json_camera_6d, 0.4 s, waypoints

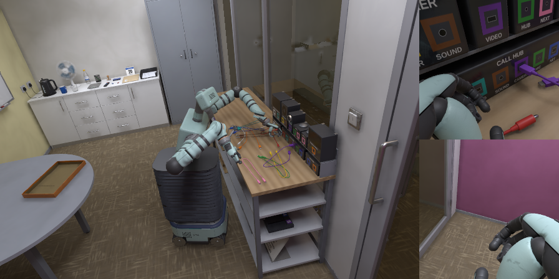R 159 108 1336, 63 68 38, -2 50 -87, 15, tips 14 20 90, 14 59 92, 6 36 62. L 466 -14 1864, 9 99 -10, -99 10 9, 12, tips 14 -22 91, 14 -58 92, 5 -36 63. Base. Camera 1013, -13 -86 -49
{"right": {"position": [0.159, 0.108, 1.336], "rotation": [0.773, -0.541, -0.330, -0.020, 0.501, -0.866], "gripper": 0.015, "thumb": [0.014, 0.020, 0.090], "index": [0.014, 0.059, 0.092], "middle": [0.006, 0.036, 0.062]}, "left": {"position": [0.466, -0.014, 1.864], "rotation": [-0.104, -0.093, -0.990, -0.990, 0.100, 0.095], "gripper": 0.012, "thumb": [0.014, -0.022, 0.091], "index": [0.014, -0.058, 0.092], "middle": [0.005, -0.036, 0.063]}, "base": [0.000, 0.000, 0.000]}

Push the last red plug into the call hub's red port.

{"right": {"position": [0.159, 0.108, 1.336], "rotation": [0.773, -0.541, -0.330, -0.020, 0.500, -0.866], "gripper": 0.016, "thumb": [0.014, 0.019, 0.090], "index": [0.014, 0.060, 0.092], "middle": [0.006, 0.036, 0.062]}, "left": {"position": [0.479, 0.045, 1.846], "rotation": [-0.065, -0.103, -0.993, -0.991, 0.127, 0.051], "gripper": 0.013, "thumb": [0.014, -0.021, 0.091], "index": [0.014, -0.058, 0.092], "middle": [0.005, -0.036, 0.063]}, "base": [0.000, 0.000, 0.000]}
